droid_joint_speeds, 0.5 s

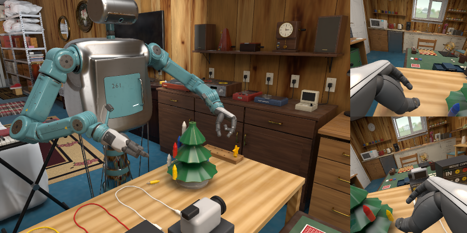R joints 2 36 -11 121 35 -44 69, 478 -185 981, 30 76 -57, 93 -37 0, 25, tips 15 19 124, 15 75 126, 6 44 74. L joints 31 51 -44 103 32 -33 85, 548 201 951, 27 -68 -68, -94 -33 -4, 12, tips 15 -27 124, 16 -66 125, 7 -43 74. Torso joints 369. Base. Camera 1116 -676 1345, -67 68 -29, 72 70 -2

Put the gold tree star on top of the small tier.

[0.00, 0.00, 0.00, 0.00, 0.00, 0.00, 0.00, 0.75, 0.000, 0.000, 0.000, 0.000, 0.000, 0.000, 0.000, 0.000, 0.000, 0.60, 0.17, -0.75, -0.57, 1.72, 0.49, -1.50, 0.87, 0.000, 0.000, 0.000, 0.000, 0.000, 0.000, 0.000, 0.000, 0.000, 0.001, 0.000, 0.000, 0.000]
